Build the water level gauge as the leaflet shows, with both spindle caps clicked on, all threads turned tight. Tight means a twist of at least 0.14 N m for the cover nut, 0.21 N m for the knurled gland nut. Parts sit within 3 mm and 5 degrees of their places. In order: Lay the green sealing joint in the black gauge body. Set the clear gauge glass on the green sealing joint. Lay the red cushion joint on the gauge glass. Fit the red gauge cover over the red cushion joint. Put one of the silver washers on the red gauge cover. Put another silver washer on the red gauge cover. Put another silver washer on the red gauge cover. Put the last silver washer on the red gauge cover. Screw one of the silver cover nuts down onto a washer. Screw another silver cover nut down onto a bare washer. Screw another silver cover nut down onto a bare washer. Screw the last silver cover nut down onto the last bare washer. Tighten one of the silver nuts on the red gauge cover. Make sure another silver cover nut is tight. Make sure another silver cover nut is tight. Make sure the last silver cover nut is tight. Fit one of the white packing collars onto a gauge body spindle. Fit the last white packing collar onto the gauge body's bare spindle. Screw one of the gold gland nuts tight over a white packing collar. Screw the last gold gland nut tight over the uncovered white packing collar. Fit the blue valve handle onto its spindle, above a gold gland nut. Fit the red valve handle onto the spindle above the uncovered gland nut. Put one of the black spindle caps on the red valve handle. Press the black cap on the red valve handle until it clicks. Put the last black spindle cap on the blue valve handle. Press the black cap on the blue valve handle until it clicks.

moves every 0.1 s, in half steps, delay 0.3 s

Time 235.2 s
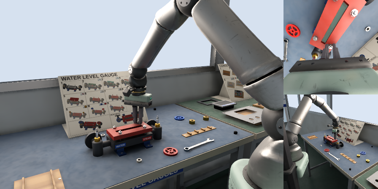C514 R497585459499600500409499543012e537471400

R500528500500538498500
R500528500498538498500
R500528500498540500500
R500528500500540500500
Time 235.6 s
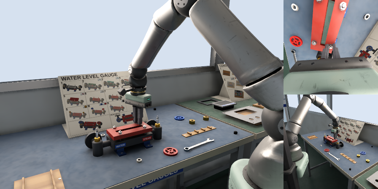C514 R497585459499600500426499567012e535471398

R500528500500538498500
R500528500500540498500
R500528500500540500500
R500528500500540500500
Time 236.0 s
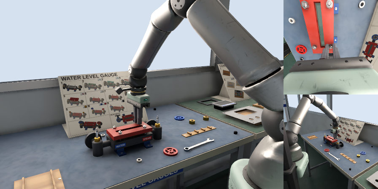C514 R497585459499600500448500585012e533472396

R500528500500540498500
R500528500500534498500
R500528500500526498500
R500526500500516500500
